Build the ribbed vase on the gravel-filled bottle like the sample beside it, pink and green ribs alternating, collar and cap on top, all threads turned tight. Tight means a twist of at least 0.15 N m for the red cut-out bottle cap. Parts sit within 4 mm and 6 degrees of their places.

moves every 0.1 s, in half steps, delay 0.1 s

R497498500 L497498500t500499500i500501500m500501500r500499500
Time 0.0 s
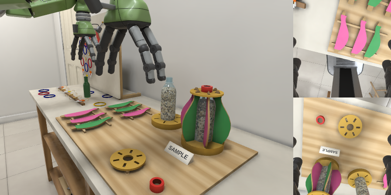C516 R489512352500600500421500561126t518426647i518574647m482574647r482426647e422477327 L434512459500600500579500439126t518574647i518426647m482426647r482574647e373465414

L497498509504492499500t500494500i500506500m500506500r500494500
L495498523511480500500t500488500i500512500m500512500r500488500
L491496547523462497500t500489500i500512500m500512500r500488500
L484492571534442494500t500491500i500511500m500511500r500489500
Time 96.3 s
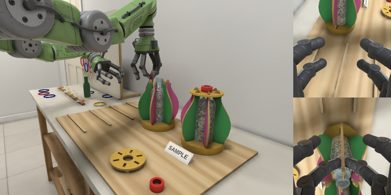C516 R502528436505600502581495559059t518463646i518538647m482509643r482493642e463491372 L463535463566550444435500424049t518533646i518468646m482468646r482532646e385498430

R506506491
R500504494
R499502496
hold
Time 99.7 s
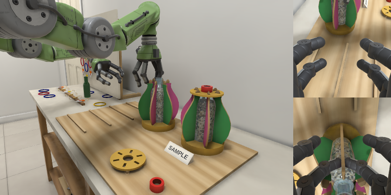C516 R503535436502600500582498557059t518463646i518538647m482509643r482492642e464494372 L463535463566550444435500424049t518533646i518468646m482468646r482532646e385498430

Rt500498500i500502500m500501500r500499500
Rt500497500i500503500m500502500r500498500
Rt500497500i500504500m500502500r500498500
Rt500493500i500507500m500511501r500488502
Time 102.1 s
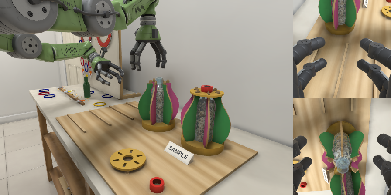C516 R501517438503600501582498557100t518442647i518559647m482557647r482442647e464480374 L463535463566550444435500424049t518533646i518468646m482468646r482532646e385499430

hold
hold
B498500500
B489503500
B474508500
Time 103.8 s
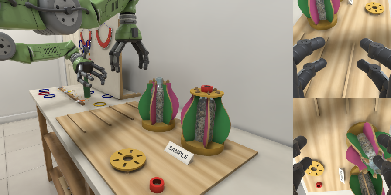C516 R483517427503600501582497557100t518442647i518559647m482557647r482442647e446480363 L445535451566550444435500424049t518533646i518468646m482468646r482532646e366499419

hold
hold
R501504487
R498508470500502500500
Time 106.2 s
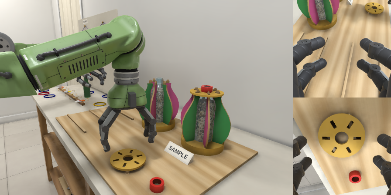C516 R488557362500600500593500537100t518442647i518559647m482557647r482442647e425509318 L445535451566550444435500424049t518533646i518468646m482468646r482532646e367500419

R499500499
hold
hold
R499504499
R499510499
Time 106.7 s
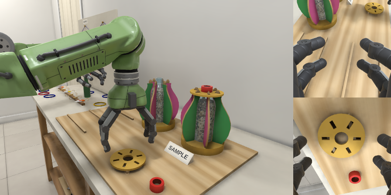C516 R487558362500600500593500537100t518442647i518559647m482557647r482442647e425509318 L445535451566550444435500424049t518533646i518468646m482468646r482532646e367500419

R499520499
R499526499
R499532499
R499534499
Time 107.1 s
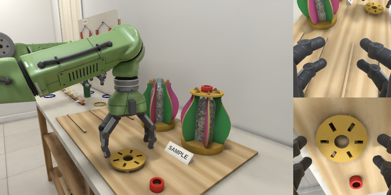C516 R487563362500600500593500537100t518442647i518559647m482557647r482442647e425511318 L445535451566550444435500424049t518533646i518468646m482468646r482532646e367500419

R496532499
R497526497
R499518499
R499514499
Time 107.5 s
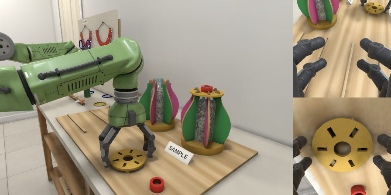C516 R487569362500600500593500537100t518442647i518559647m482557647r482442647e424513317 L445535451566550444435500424049t518533646i518468646m482468646r482532646e367500419

R499510499
R499506499
hold
R499500499
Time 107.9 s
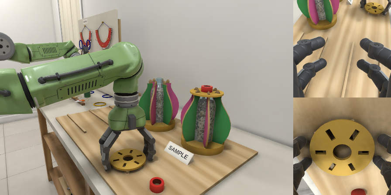C516 R487571362500600500593500537100t518442647i518559647m482557647r482442647e424514317 L445535451566550444435500424049t518533646i518468646m482468646r482532646e367500419

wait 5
R497500500
hold
hold
hold
Rt500504500i500495500m500497500r500504500
hold
Rt500504500
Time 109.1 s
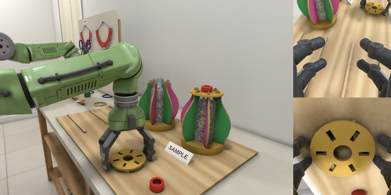C516 R487571362500600500593500537096t518444647i518556647m482556647r482444647e424514317 L445535451566550444435500424049t518533646i518468646m482468646r482532646e366500419

Rt500503500i500495500m500496500r500504500
Ri500495500r500504500
Rt500502500i500495500m500496500r500504500
Rt500502500i500495500m500496500r500505500
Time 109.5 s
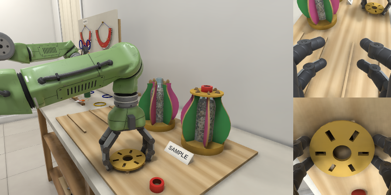C516 R487571362500600500593500537086t518448647i518551647m482552647r482448647e424514317 L445535451566550444435500424049t518533646i518468646m482468646r482532646e366500419

Rt500503500i500501500m500496500r500499500
Rt500503500i500501500m500501500
Rt500501500i500496500m500497500r500504500
Rt500507500i500486500m500488500r500514500
Rt500512500i500478499m500478499r500523499
R499494499t500515500i500477499m500477499r500524499
R499488499
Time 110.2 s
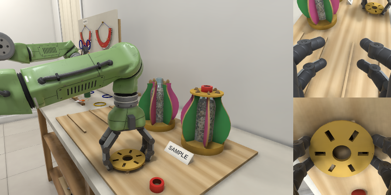C516 R487571362500600500593500537082t519450647i518548647m482550647r482449647e424514317 L445535451566550444435500424049t518533646i518468646m482468646r482532646e366500419

R499478499m500479499
R500464500i500479498
R501444504500498500500
R504426510500496500500
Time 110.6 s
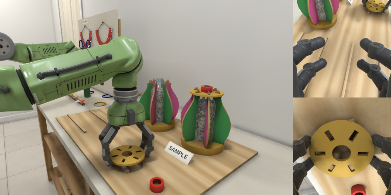C516 R487565362500600500593500537082t519450647i518548647m482549647r482449647e425512318 L445535451566550444435500424049t518533646i518468646m482468646r482532646e366500419

R507410518499494501500
R509400525499490501500
R510390530500490500500
R510386530500490500500
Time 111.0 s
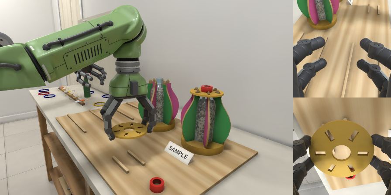C516 R489546367500600500591500542082t519450647i518548647m482549647r482449647e430503322 L445535451566550444435500424049t518533646i518468646m482468646r482532646e367500419

R512390531500488500500
R515398537500486500500
R518418548500482500500
R524442562501478501500e542438546 Le501502501
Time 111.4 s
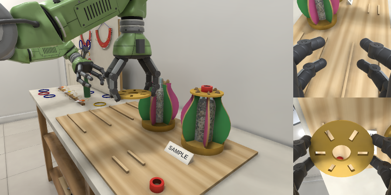C516 R492524374500600500586500550082t519450647i518548647m482549647r482449647e437487329 L445535451566550444435500424049t518533646i518468646m482468646r482532646e366500419

R528468575501472501500
R535490584500468500500
R537504591500466500500e551482569 Le501502501
R538506596501464499500
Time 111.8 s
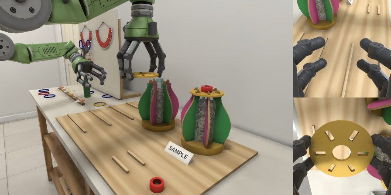C516 R498518391499600499574501568082t519450647i518548647m482549647r482449647e447479342 L445535451566550444435500424049t518533646i518468646m482468646r482532646e366500419

R537508597503464497500
R537508597503464497500
R534510589504468499500
R531512580504470499500
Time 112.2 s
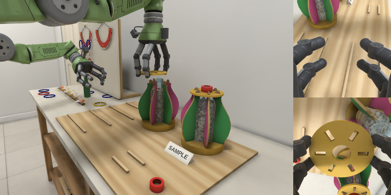C516 R506520412499600498554502584082t519450647i518548647m482549647r482449647e457474358 L445535451566550444435500424049t518533646i518468646m482468646r482532646e366500419

R525516563504476499500
R516516544503484497500
R509516522501492499500
R504514507501496499500
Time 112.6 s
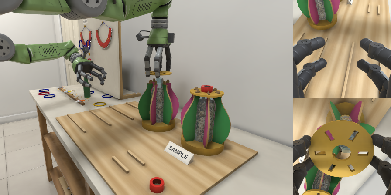C516 R511523424500600499540501591082t519450647i518548647m482549647r482449647e462471366 L445536452566550444435500424049t518533646i518468646m482468646r482532646e366500419

R501510499
R499506496
hold
hold
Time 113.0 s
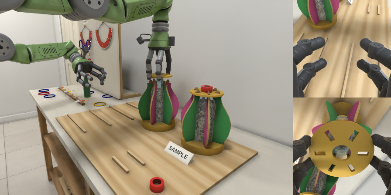C516 R511524425500600499539501592082t519450647i518548647m482549647r482449647e462472366 L445535451566550444435500424049t518533646i518468646m482468646r482532646e366500419

hold
R499500499501500501500
R497502497
R499504496503502500500
R499508496503502500500
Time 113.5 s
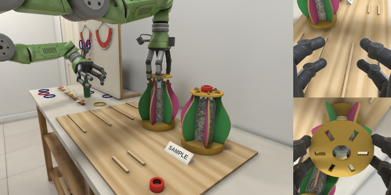C516 R511525425499600500540500592082t519450647i518548647m482549647r482449647e462473365 L445535451566550444435500424049t518533646i518468646m482468646r482532646e366500419

R500510497
R499514499
R499516499
R497516497
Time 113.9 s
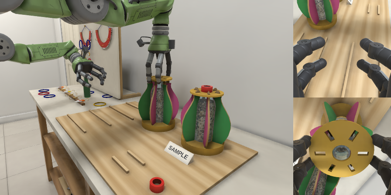C516 R511528425499600501540499592082t519450647i518548647m482549647r482449647e462475365 L445535451566550444435500424049t518533646i518468646m482468646r482532646e366500419

R499512496
R500508497
R499506499
hold
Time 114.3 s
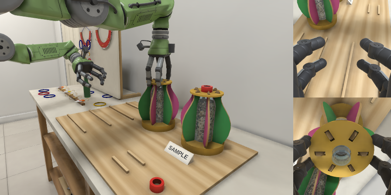C516 R511531425499600501540499592082t519450647i518548647m482549647r482449647e462476365 L445535451566550444435500424049t518533646i518468646m482468646r482532646e366500419

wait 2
R499498496t500507500i500489500m500489500r500512500
Rt500499500i500500501m500500501r500500501
Ri500501500m500501500r500499500
Rt500498500i500501500m500501500r500499500
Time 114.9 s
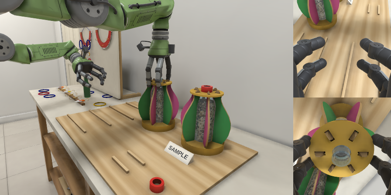C516 R511531425499600501540499592086t519448647i518550647m482552647r482447647e462476365 L445535451566550444435500424049t518533646i518468646m482468646r482532646e366500419

Rt500498500i500502500m500502500r500498500
Rt500497500i500502500m500502500r500498500
Rt500492500i500510500m500509500r500492500
Rm500508500r500493500
Rr500496500
Ri500502499m500502499
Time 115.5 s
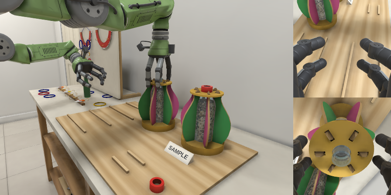C516 R511531425499600501540499592102t519441647i518559647m482559647r482440647e462476365 L445535451566550444435500424049t518533646i518468646m482468646r482532646e366500419

hold
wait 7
R499494499
R499490499
R497482497
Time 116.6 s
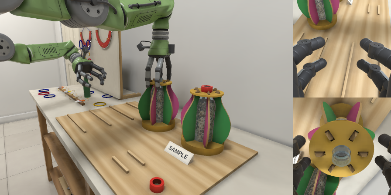C516 R511530425499600501540499592104t519440647i518560646m482560646r482440647e462476365 L445535451566550444435500424049t518533646i518468646m482468646r482532646e366500419

R499474496
R500468497
R499466499
R497470497
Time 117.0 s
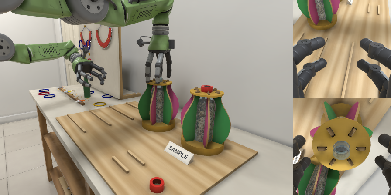C516 R511525425499600501540499592104t519440647i518560646m482560646r482440647e462473365 L445535451566550444435500424049t518533646i518468646m482468646r482532646e366500419

R497476497
R499486496
hold
R499498499
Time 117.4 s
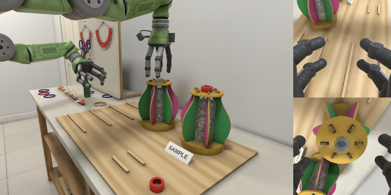C516 R511521425499600501540499592104t519440647i518560646m482560646r482440647e462471365 L445535451566550444435500424049t518533646i518468646m482468646r482532646e366500419

hold
hold
R498498490500490500500t499507499i500494500m500494500r500505499 Lt500495500i500505500m500505500r500495500
R498498479500476500500t499512499i500488500m500488500r500510499 Lt500489500i500511500m500511500r500490500
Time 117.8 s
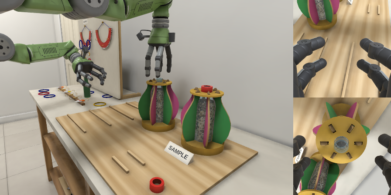C516 R511521424499600501538499593101t519441647i518559646m482559646r482441647e462471365 L445535451566550444435500424047t518532646i518468647m482468646r482531646e366500419

R497498463500458500500t500512500i500487501m500487501r500511500 Lt500488500i500512500m500512500r500489500
R494496452501440499500i500487500m500487500r500513500 Lt500496499i500506499m500506499r500494499
R493496441501424499500t500504500i500488500m500488500r500513500 Lt500487496i500520493m500520493r500480494
R495496434500414500500t500503500i500488500m500488500r500512500 Lt500498500i500502500m500502500r500498500
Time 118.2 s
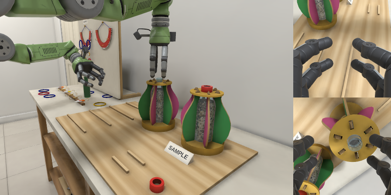C516 R510521415500600502497498600074t519453647i518543647m482544647r482456646e459474358 L445535451566550444435500424023t518520645i518481645m482481645r482519645e366500419

R493496429497410500500t500505500i500488500m500488500r500512500 Lt500493498i500510497m500510497r500492498
R495496428499408499500t500508500i500488500m500488500r500512500 Lt500504502i500493503m500492503r500507503
R493496429499408499500t500509500i500488500m500488500r500512500 Lm500494502
R493496429499408499500t500512500i500489500m500489500r500512500
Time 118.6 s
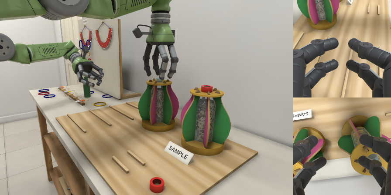C516 R509520401500600502436499577052t519461647i518529647m482530647r482470646e454473347 L445535451566550444435500424019t518518646i518483645m482483645r482517645e366500419

R493496429497406500500t500512500i500495500m500495500r500505500e482504461
R495498428497406500500t500512500i500496500m500496500r500505500e485516463
R496496429499408499500t500503499i500494499m500494499r500505499e487524465 Le501490501
R495496431500408500500t500511496i500480493m500479493r500520493e487522468
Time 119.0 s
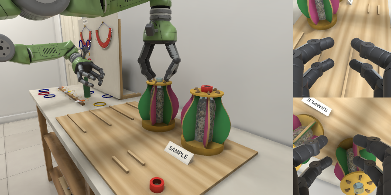C516 R509519386500600501402500519032t519474647i518522647m482523647r482478646e450476338 L445536451566550444435500424023t518519646i518481646m482480646r482520646e366500419

R493496429499408501500t500504500i500499500m500499500r500501500e484516468
R493498429497408500500t500508499i500492498m500492498r500508498e484512468
R495494431499406499500t500499502i500510503m500510503r500490503e481508468
R493496429499406499500r500493502e483514469
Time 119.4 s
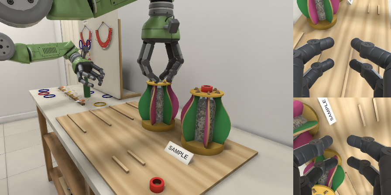C516 R508518371500600501411501454017t519481645i518514645m482514645r482486644e446479331 L445535451566550444435500424023t518520646i518481646m482480646r482520646e366500419

R492500431499408499500i500508502e485520472
R493508432497410500500e487526476 Le501498501
R495522436497416500500
R496540441499420501500
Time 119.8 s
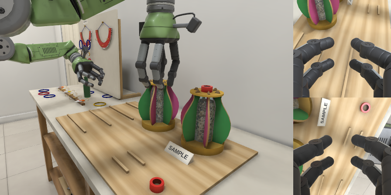C516 R507521357500600500457501410027t519479646i518521646m482521646r482478646e442484324 L445535451566550444435500424023t518520646i518481646m482480646r482520646e366500419

R495560448500426500500
R495578451500434500500
R494586452499438499500
R495588453499440499500
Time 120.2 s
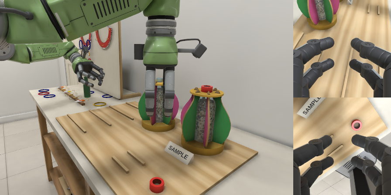C516 R506536346500600500507500400027t519479646i518522646m482521646r482478646e436492319 L445535451566550444435500424023t518520646i518481646m482480646r482520646e366500419

R495584459500446500500
R495576465500454500500
R497560475501466499500
R497544483501478499500
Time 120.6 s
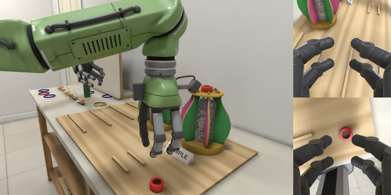C516 R505552339499600501540501408027t519479646i518522646m482521646r482478646e432498317 L445535451566550444435500424023t518520646i518481646m482480646r482520646e367500419

R497526492
R499514496499498499500
hold
hold
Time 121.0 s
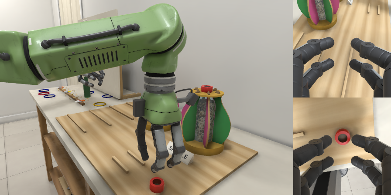C516 R506556338500600500544500410027t519479646i518522646m482521646r482478646e432499316 L445535451566550444435500424023t518520646i518481646m482480646r482520646e367500419

hold
hold
hold
L496498499
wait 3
R499506499
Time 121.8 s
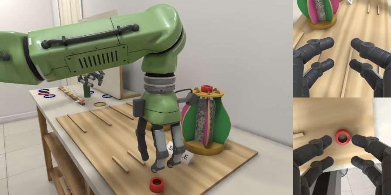C516 R505556338500600500544500410027t519479646i518522646m482521646r482478646e432499316 L445535451566550444435500424023t518520646i518481646m482480646r482520646e366500419

R499514499
R499526499
R499534499
R499540499
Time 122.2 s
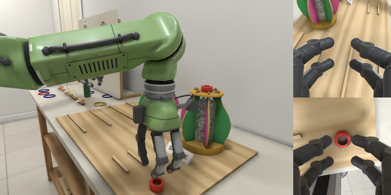C516 R505561338500600500544500410027t519479646i518522646m482521646r482478646e431502316 L445535451566550444435500424023t518520646i518481646m482480646r482520646e366500419

R499540499
R499534499
R499524499
R499514499
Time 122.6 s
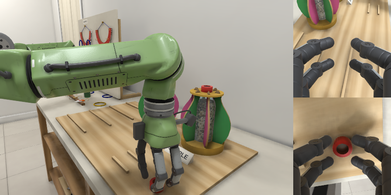C516 R505569338500600500544500410027t519479646i518522646m482521646r482478646e431504316 L445535451566550444435500424023t518520646i518481646m482480646r482520646e366500419

R499510499
hold
hold
hold
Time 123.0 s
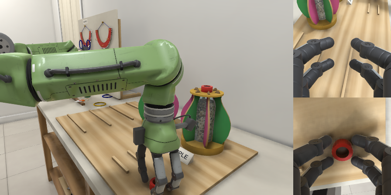C516 R505570338500600500544500410027t519479646i518522646m482521646r482478646e431505316 L445535451566550444435500424023t518520646i518481646m482480646r482520646e366500419

Rt500505500i500495500m500496500r500505500
hold
Rt500505500i500495500m500496500
Rt500505500i500495500m500496500r500505500
Rt500505500i500495500m500496500r500505500
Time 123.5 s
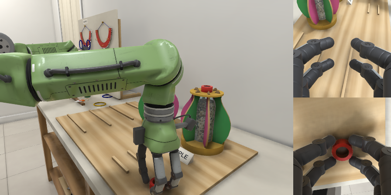C516 R505570338500600500544500410016t519485646i518516647m482517646r482483646e431505316 L445535451566550444435500424023t518520646i518481646m482480646r482520646e366500419

Rt500505500i500495500m500496500
Rt500502500i500498500m500496500r500505500
Rt500502499i500495498m500496498r500504498
Rt500505497i500491496m500492496r500509496
